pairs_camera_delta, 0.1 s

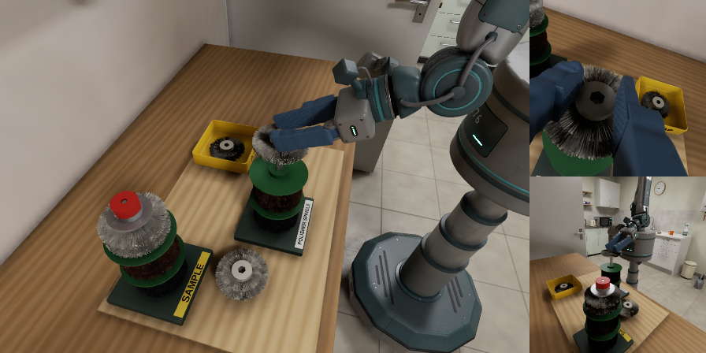R 30 -88 518, -86 14 50, 25 -73 64, 33. Camera 1443, 1 -67 -74

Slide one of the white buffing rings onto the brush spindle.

position x=-1 y=+17 z=+18 rotation rx=+0.0 ry=-0.1 rz=+0.0 grip=-6
